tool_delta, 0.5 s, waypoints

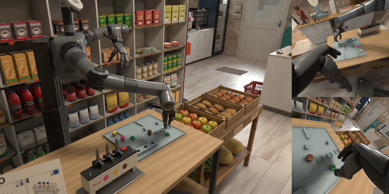R 117 667 1154, -1 100 0, 30 0 95, 36, tips 16 21 123, 26 73 124, 6 73 124, -13 40 66. L -193 397 1466, -34 92 -18, -80 -19 56, 96, tips 17 13 122, 29 -106 123, 6 -107 125, -18 -107 121. Base. Camera 1616, 0 40 92, 100 0 0

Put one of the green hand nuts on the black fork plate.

R497507527499499507499t500500500i500500500m500499500r500500500 L501500500 B500500500
